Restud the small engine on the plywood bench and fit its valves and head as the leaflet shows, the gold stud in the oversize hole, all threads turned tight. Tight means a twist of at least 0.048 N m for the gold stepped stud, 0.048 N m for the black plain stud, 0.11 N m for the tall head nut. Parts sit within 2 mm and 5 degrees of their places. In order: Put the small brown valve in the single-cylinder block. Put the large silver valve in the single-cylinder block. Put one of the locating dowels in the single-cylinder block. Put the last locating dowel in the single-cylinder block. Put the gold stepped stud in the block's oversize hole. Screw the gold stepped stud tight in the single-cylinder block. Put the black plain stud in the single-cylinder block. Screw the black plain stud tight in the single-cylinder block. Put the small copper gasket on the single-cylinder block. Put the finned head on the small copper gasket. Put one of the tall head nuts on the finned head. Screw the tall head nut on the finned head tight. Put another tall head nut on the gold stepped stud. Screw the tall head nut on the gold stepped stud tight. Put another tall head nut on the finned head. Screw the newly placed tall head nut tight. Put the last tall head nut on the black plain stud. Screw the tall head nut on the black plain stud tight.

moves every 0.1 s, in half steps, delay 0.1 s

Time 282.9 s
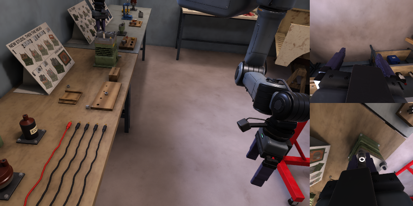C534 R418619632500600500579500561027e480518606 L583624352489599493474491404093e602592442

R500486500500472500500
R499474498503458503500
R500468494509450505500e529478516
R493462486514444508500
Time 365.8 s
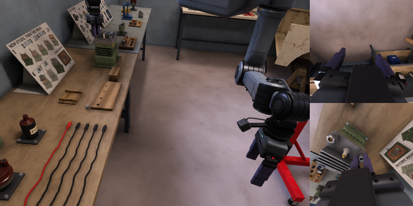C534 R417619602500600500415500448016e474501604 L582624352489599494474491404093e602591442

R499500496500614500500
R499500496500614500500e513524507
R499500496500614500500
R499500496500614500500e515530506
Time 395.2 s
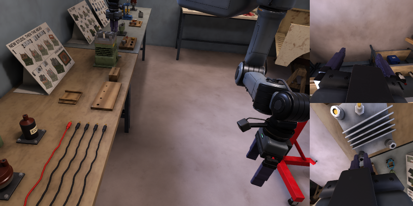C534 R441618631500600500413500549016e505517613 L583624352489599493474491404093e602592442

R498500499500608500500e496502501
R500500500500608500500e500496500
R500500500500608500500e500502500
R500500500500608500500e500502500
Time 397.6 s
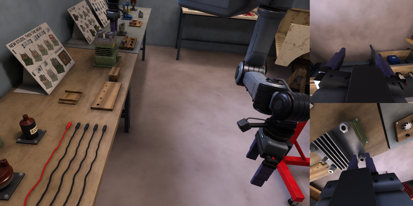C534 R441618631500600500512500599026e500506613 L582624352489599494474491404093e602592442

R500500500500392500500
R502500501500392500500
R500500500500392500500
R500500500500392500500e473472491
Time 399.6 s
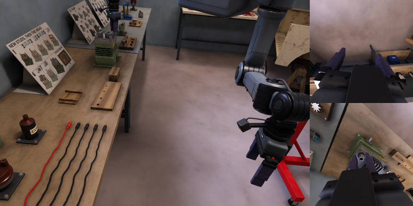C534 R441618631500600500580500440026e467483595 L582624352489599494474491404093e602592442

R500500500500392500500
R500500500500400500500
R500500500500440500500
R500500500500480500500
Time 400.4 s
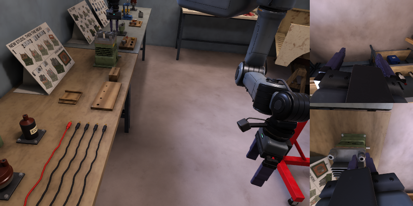C534 R441618631500600500599500516026e462484592 L583624352489599493474491404093e602592442

hold
R500500500
hold
hold
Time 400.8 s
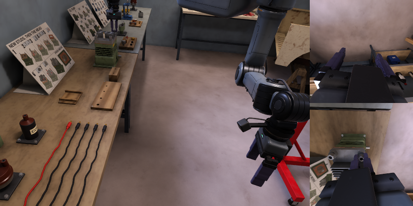C534 R441618631500600500599500515016e463483592 L583624352489599493474491404093e602592442

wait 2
R499500502500548500500
R499500502500596500500
R499500502500608500500
R500500500502610501500e529500522
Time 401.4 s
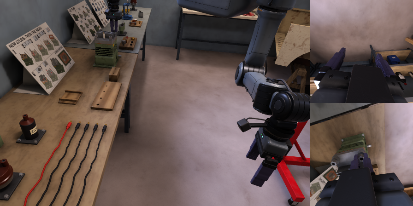C534 R441618631500600500595500469016e466483595 L583624352489599493474491404093e602592442

R500500500502612501500
R500500500500610500500
R500500500500610500500
R500500500500612500500e534506521
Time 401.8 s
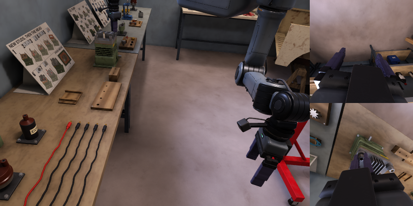C534 R441618631500600500538500408016e472484599 L582624352489599494474491404093e602592442

R500500500500612500500
R500500500500610500500
R501500498500610500500
R501500498500610500500e538518522
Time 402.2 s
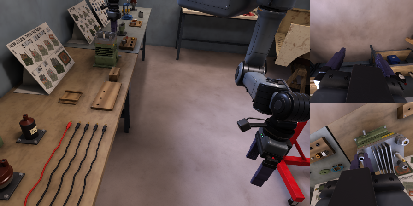C534 R441618631500600500454500411016e479486604 L582624352489599494474491404093e602592442

R501500498500610500500
R501500498500612500500
R501500498500612500500
R501500498500610500500
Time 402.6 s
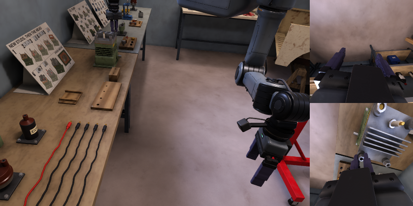C534 R441618631500600500403500477016e487491608 L583624352489599493474491404093e602592442

R499500498500610500500e535530516
R499500498498610499500
R499500498499610502500
R499500498500612500500
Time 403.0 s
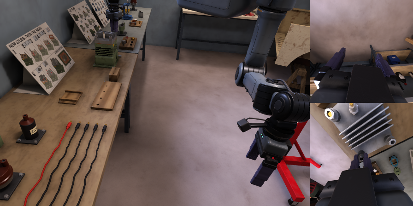C534 R442618631500600500419500559016e494498611 L583624352489599493474491404093e602592441

R499500498498612499500
R498500499499610502500e531542508
R498500499499610502500
R498500499500610500500
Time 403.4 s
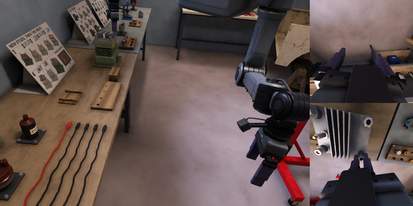C534 R442618631500600500492500600016e500506613 L583624352489599493474491404093e602592442

R498500499500610500500
R498500499499610502500
R498500499499612502500
R498500499500604500510
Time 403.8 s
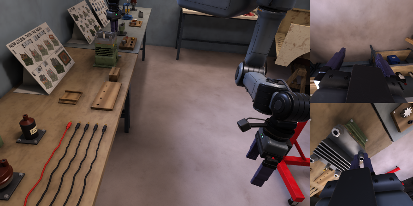C534 R442618631500600500570500571016e504515613 L583624352489599493474491404093e602592442

R498500501500564500500
hold
hold
R500500500500492500500
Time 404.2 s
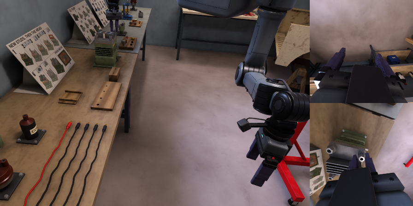C534 R441618631500600500592500539026e505517613 L583624352489599493474491404093e602592442

R500500500500452500500e496492501
R500500500500408500500
R500500500500390500500
R500500500500388500500
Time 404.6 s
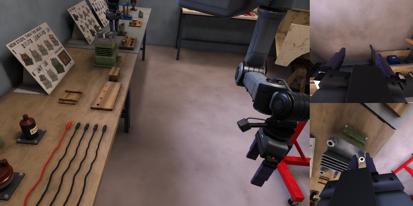C534 R441618631500600500564500577026e503512613 L583624352489599493474491404093e602592442

R501500498500388500500
R500500500500388500500
R500500500500388500500
R500498500500388500500e479466494
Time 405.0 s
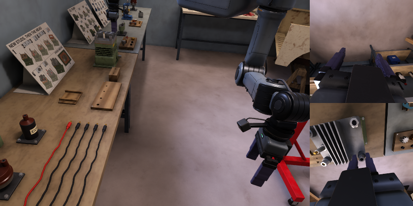C534 R441618631500600500482500598026e498503613 L583624352489599494474491404093e602592442

R502500501500388500500
R500500500500388500500
R500500500500388500500
R500500500500388500500
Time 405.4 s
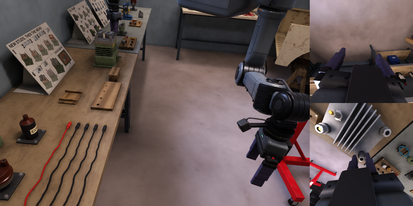C534 R441618631500600500413500550026e491495610 L583624352489599494474491404093e602592442

R500500500500386500500e471472486
R500500500500388500500
R500500500500388500500
R500498500500388500500
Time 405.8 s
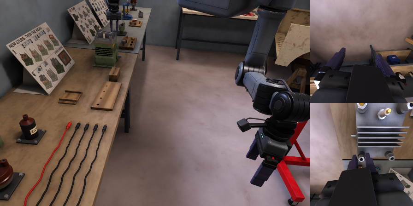C534 R441618631500600500406500465026e484489606 L583624352489599494474491404093e602592442

R500500500500388500500e471484484
R500500500500388500500
R500500500500388500500
R500500500500388500500
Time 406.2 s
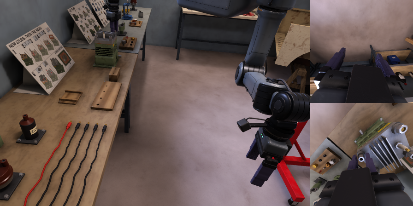C534 R442618631500600500467500406026e476485602 L583624352489599493474491404093e602592442

R500500500500390500500
R500500500500390500500e474494483
R498500499498388499500
R500500500498396499474
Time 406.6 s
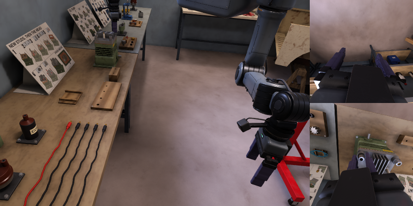C534 R441618631500600500550500414026e469484598 L583624352489599494474491404093e602592442

R500500500500436500500
hold
R500500500500498500500
hold
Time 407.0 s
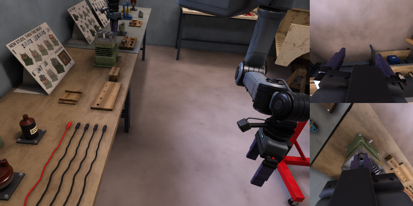C534 R441618631500600500580500440016e467484596 L583624352489599494474491404093e602592442

hold
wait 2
R500500500500546500500
R500500500500594500500e530502520
R500500500500608500500
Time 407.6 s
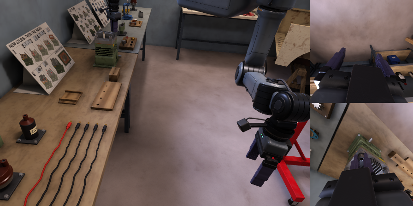C534 R441618631501600500553500415016e470484598 L582624352489599493474491404093e602592442

R500500500500608500500
R500500500500610500500
R500500500500610500500
R500500500500608500500e538512522
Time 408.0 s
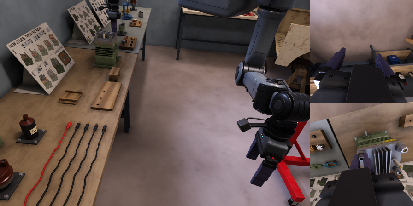C534 R441618631501600500472500404016e476486602 L583624352489599494474491404093e602592442

R501500498500608500500
R501500498500610500500
R501500498500610500500
R501500498500608500500
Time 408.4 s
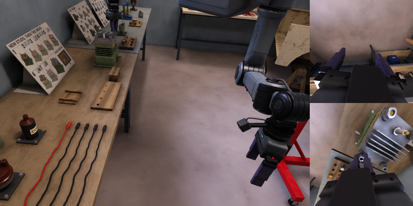C534 R441618631500600500409500458016e484489607 L582624352489599494474491404093e602592442

R501500498500608500500e537526518
R499500498500608500500
R499500498500610500500
R499500498500610500500
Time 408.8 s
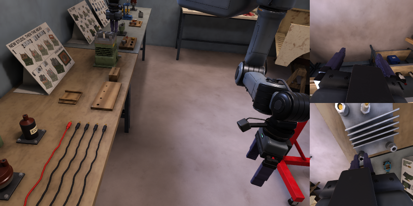C534 R442618631500600500408500540016e491495610 L583624352489599494474491404093e602592442

R499500498500608500500
R499500498499608502500e532538511
R498500499499610502500
R498500499500610500500
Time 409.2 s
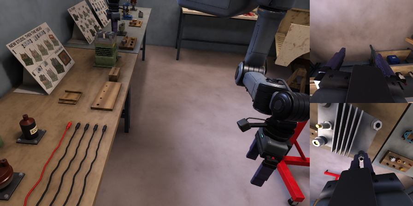C534 R442618631500600500470500595016e498503613 L583624352489599493474491404093e602592442

R498500499500608500500
R498500499499608502500
R498500499499608502500e522544504
R498500499500608500500
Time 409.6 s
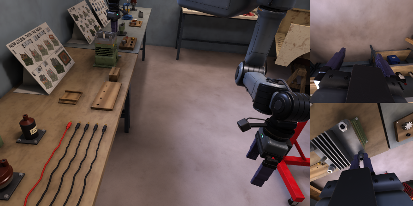C534 R442618631500600500551500586016e503512613 L583624352489599493474491404093e602592442

R498500499500610500500
R498500499500610500500
R498500501500600500510
R499500502500562500500
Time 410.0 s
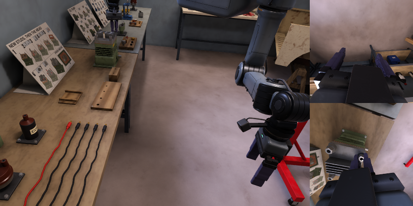C534 R441619631500600500598500521016e506520613 L583624352489599493474491404093e602592442

hold
hold
R500500500500500500500
hold
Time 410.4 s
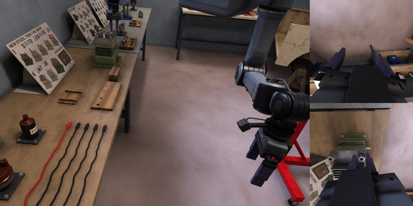C534 R441619631500600500599500512026e506520613 L583624352489599494474491404093e602592442

R500500500500492500500
R500500500500452500500
R500500500500408500500e493476502
R500500500500390500500
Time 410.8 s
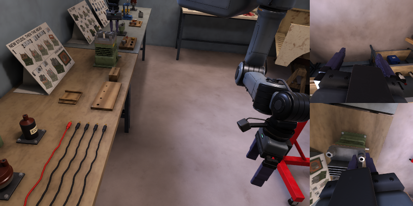C534 R442619631500600500588500547026e505517613 L583624352489599494474491404093e602592442

R498500499500388500500
R498500499500388500500
R500498500500388500500
R502500501500388500500
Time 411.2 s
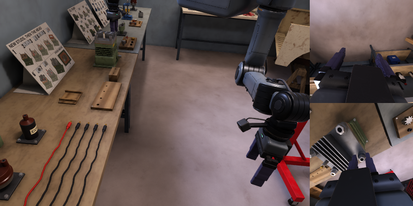C534 R441619631500600500521500598026e501508613 L583624352489599494474491404093e602592442

R500500500500388500500
R500500500500388500500e477468494
R500500500500388500500
R500498500500388500500
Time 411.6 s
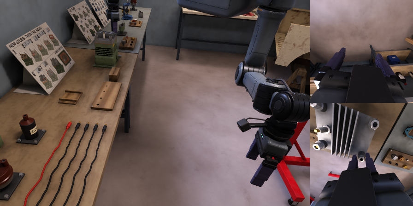C534 R441619631500600500438500579026e495500612 L583624352489599494474491404093e602592442

R500498500500388500500
R500500500500388500500
R500500500500388500500e470476488
R500500500500388500500
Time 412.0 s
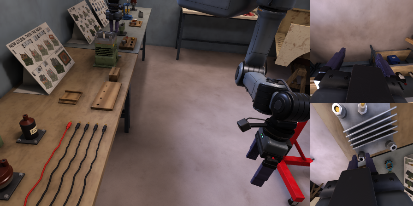C534 R441618631500600500400500504026e488493609 L583624352489599494474491404093e602592442

R500500500500388500500
R500500500500388500500
R500500500498388499500
R500500500500388500500e470484482
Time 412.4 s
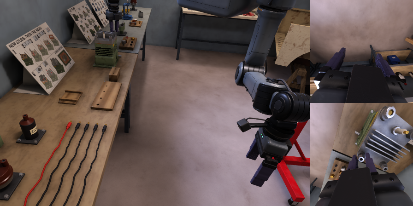C534 R441619631501600500433500426026e480487605 L583624352489599494474491404093e602592442

R500500500499388502500
R500500500500388500500
R500500500500388500500
R500500500500388500500e472494482
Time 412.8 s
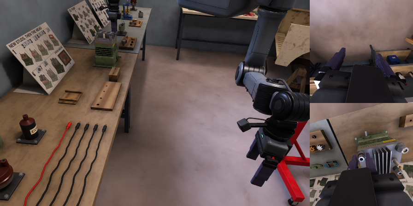C534 R441619631500600500514500401026e473485600 L582624352489599493474491404093e602592442

R500500500500396500474
R498500499500436500500
R500500500
hold
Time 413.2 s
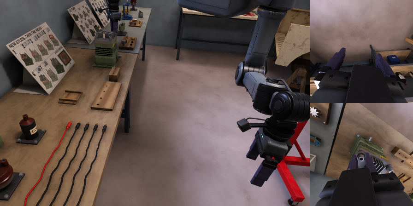C534 R441619631500600501560500420019e469484597 L582624352489599493474491404093e602592442

R499498502500500500500
R500500500
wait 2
R500500500500548500500
R500500500500596500500e530504520
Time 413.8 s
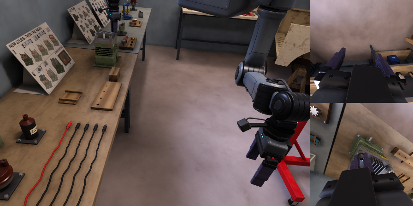C534 R441619631500600501556500417016e470484598 L583624352489599493474491404093e602592442

R500500500499610502500
R500500500499610502500
R500500500500610500500
R501500498500610500500e538516522
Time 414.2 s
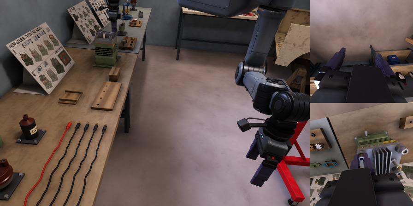C534 R441619631500600500475500403016e477486603 L582624352489599494474491404093e602592442

R501500498500612500500
R501500498500610500500
R501500498500610500500
R501500498500610500500
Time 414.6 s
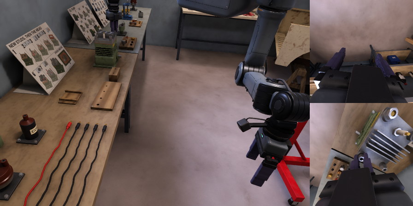C534 R441619631500600500410500456016e485490607 L582624352489599493474491404093e602592442

R501500498500610500500
R499500498500612500500e537530516
R499500498500612500500
R499500498500610500500
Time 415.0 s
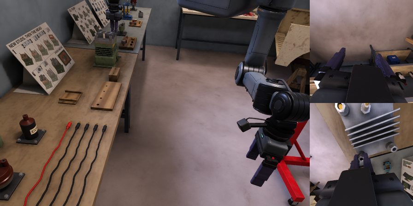C534 R442619631500600500408500540016e492497611 L583624352489599494474491404093e602593441

R499500498500610500500
R499500498499610502500e534538511
R498500499499610502500
R498500499500610500500
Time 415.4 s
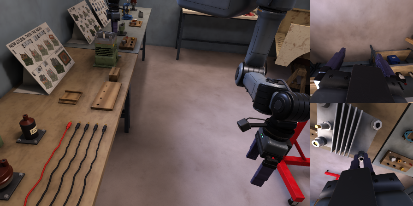C534 R442619631500600500470500596016e499505613 L583624352489599493474491404093e602592442

R498500499500610500500
R498500499499612502500
R498500499500612500500
R498500499500610500500e521544497
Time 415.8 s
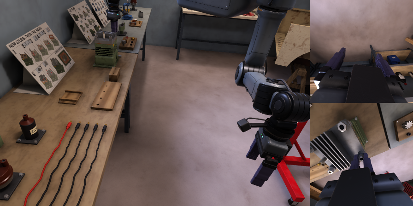C534 R442619631500600500553500585016e503513613 L583624352489599493474491404093e602592442

R498500499499610502500
R498500501499602502510
R498500501500564500500
hold
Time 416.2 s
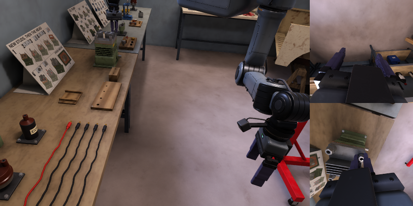C534 R442619631500600500597500523016e506521613 L583624352489599493474491404093e602592442

hold
hold
R502500501500500500500
R502500499500492500500
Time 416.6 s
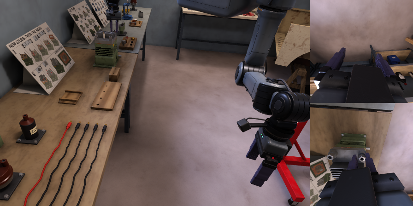C534 R441619631500600500598500519026e506521613 L582624352489599494474491404093e602592442

R500500500500452500500
R500500500500408500500
R500498500500390500500
R500500500500388500500
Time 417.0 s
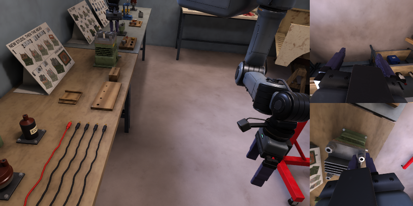C534 R441619631500600500579500562026e504514613 L583624352489599494474491404093e602592442

R500500500500388500500e485468500
R500500500500388500500
R500500500500388500500
R498498499500388500500
